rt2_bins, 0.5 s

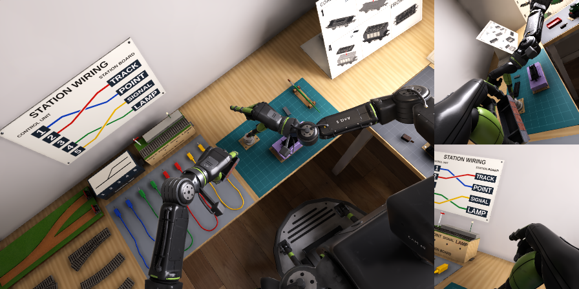R 545 78 861, 52 59 -62, 73 8 68, 72, tips 15 -12 123, 15 106 124, 6 43 74, -10 41 66, -22 39 59. L 414 208 941, 7 -19 -98, -36 91 -20, 58, tips 15 4 124, 15 -93 127, 7 -45 63, -10 -43 56, -22 -42 51. Base. Camera 151 237 1825, 36 -4 -93, -51 -84 -16

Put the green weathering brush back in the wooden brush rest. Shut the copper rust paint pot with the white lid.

0 127 127 119 128 128 128 63 128 128 127 128 128 128 128 128 128 128 128 128 128 128 128 127 128 128 128 128 128 141 128 128 128 128 128 128 128 128 128 128 128 128 128 128 128 128 128 128
